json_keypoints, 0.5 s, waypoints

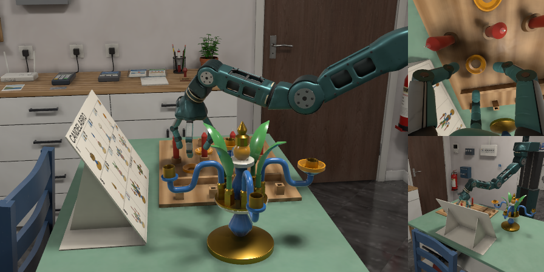R 693 -13 87, 0 0 -100, -96 27 0, 74, tips 0 -45 152, 40 23 153, -39 22 152. Base. Camera 212 1203 571, 32 -89 -32, -94 -34 -1
{"arm": {"points": [693.0, -13.2, 207.5, 738.7, -25.5, 87.6, 648.2, -0.5, 87.3], "thumb": [0.0, -45.1, 152.4], "index": [39.5, 22.8, 152.5], "middle": [-38.9, 22.5, 152.3]}, "base": [0.0, 0.0, 0.000]}

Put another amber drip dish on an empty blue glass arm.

{"arm": {"points": [693.6, -13.0, 147.2, 739.2, -24.9, 27.3, 648.4, -0.7, 27.2], "thumb": [0.0, -45.3, 152.5], "index": [39.4, 22.5, 152.5], "middle": [-38.9, 23.0, 152.3]}, "base": [-0.1, 0.0, 0.000]}
